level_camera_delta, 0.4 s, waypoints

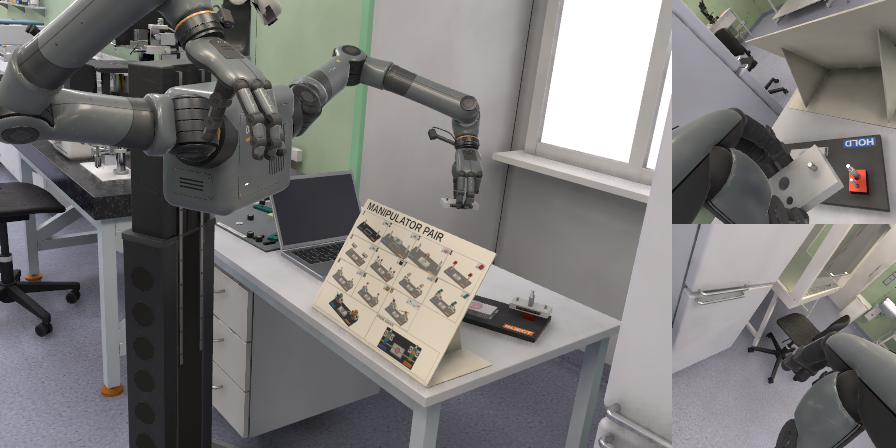R -116 183 904, 0 100 1, 82 0 -57, 96, tips 17 -13 122, 29 106 123, 6 107 125, -18 107 121. L 358 466 1708, -1 100 -1, -7 1 100, 38, tips 17 -19 123, 26 -74 125, 6 -75 125, -14 -43 56. Base. Camera 715, 2 31 95, 100 -7 0

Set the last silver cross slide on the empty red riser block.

R500500500t500500500i500500500m500500500r500500500 L465591450500552500485t502479495i499511498m500510498r500500500 B500500500
